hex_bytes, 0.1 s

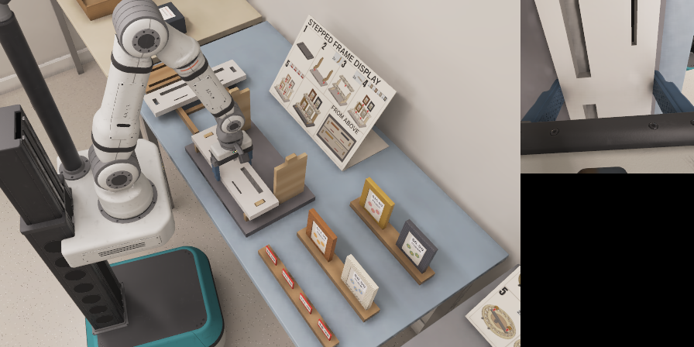R -86 1189 916, 0 100 0, -85 0 -53, 96. Base. Camera 1252, 0 80 60, 100 0 0

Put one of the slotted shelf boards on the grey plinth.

800800800800800800005800800800
